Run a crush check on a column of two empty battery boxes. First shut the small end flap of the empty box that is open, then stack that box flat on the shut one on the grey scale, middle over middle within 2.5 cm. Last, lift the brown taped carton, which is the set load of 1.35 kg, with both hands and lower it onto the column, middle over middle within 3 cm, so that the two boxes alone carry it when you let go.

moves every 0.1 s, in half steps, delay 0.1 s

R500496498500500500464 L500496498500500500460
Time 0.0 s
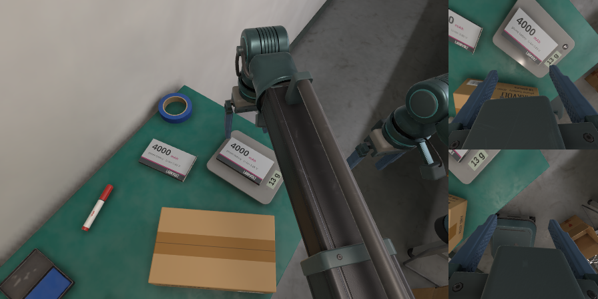C561 R582637316500600500598500519080e591575292 L519638338500600500598500520080e523575313

R490496499500502502500 L494496500502502500460
R476496504502504506500 L486496501506502500460
R451496510501508512500 L470496504512504501500
R423494514501514516500 L453494507516508503460
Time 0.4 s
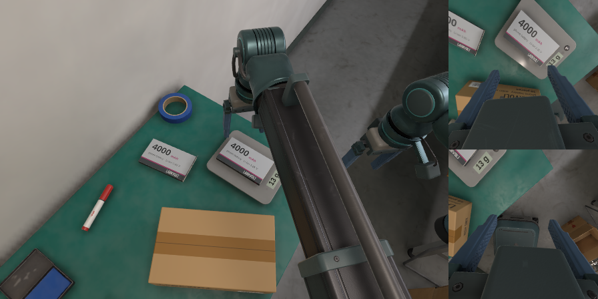C561 R577637317495600500599504516066e589575293 L515637339500600504598500518060e520575311

R402492519502516522500 L441492510518512503460
R394490522502518524500 L437492511520512503470
R392486522500518526500 L435488511522512506500
R394484522498518526500 L435486511522512506500
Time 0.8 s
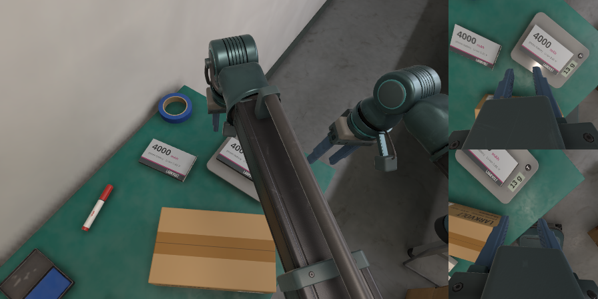C561 R557636321482598503598518505044e581575296 L504637341498599516599500510021e513575307

R394482522498518526500 L435486511522510506500
R394480522498518526500 L435484511520510505500
R394476520498518526500 L435482509520512507500
R394474522496516526500 L435478509522512508500
